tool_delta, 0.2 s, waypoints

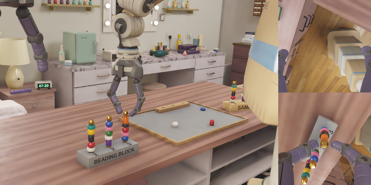R -27 284 898, 0 100 0, 90 0 -44, 22, tips 0 -20 146, 0 19 146. L -191 103 506, 0 100 0, 36 0 93, 126, tips 0 75 146, 0 -74 147. Base. Camera 410, 1 25 97, 100 -4 0

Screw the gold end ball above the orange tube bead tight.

R501500500500500444501t500500500i500499500 L500500500
